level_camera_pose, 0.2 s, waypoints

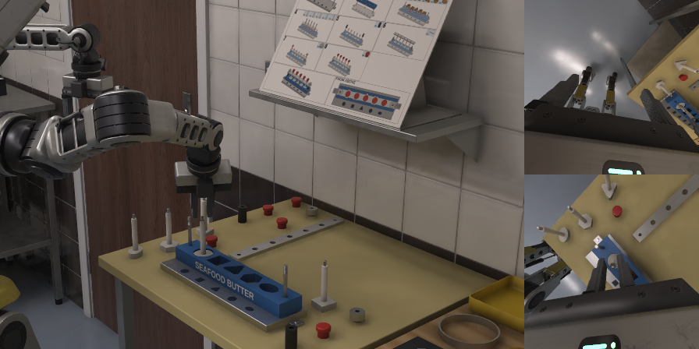R -124 618 1582, -6 92 38, 99 0 17, 20. L -406 509 1856, 0 100 0, 91 0 -42, 110. Base. Camera 757, 0 32 95, 100 0 0
R469655646494592538599500517020 L399627714500600500591500458110 B500500500

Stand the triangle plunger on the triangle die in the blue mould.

R469653651494592540599499517020
